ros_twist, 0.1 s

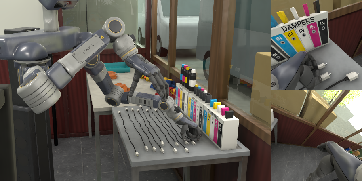R 520 -212 395, 0 0 -100, 100 0 0, 96, tips 15 -12 123, 21 106 124, 4 106 125, -13 107 122, -28 104 102. L 603 311 1, 19 -33 -93, -87 -50 0, 6, tips 18 -32 106, 18 -62 108, 6 -43 74, -10 -40 66, -22 -39 59. Base. Camera 795 -1157 692, -31 91 -28, 95 32 0

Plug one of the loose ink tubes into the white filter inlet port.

right_twist: {linear: {x: 0.000, y: 0.000, z: 0.000}, angular: {x: 0.00, y: 0.00, z: 0.00}}
right_gripper: {position: 0.096}
right_thumb: {thumb_x: 0.000, thumb_y: 0.000, thumb_z: 0.000}
right_index: {index_x: 0.000, index_y: 0.000, index_z: 0.000}
right_middle: {middle_x: 0.000, middle_y: 0.000, middle_z: 0.000}
right_ring: {ring_x: 0.000, ring_y: 0.000, ring_z: 0.000}
right_little: {little_x: 0.000, little_y: 0.000, little_z: 0.000}
left_twist: {linear: {x: 0.002, y: -0.002, z: -0.005}, angular: {x: 0.00, y: 0.00, z: 0.00}}
left_gripper: {position: 0.007}
left_thumb: {thumb_x: 0.000, thumb_y: 0.000, thumb_z: 0.000}
left_index: {index_x: 0.000, index_y: 0.000, index_z: 0.000}
left_middle: {middle_x: 0.000, middle_y: 0.000, middle_z: 0.000}
left_ring: {ring_x: 0.000, ring_y: 0.000, ring_z: 0.000}
left_little: {little_x: 0.000, little_y: 0.000, little_z: 0.000}
cmd_vel: {linear: {x: 0.000, y: 0.000}, angular: {z: 0.00}}
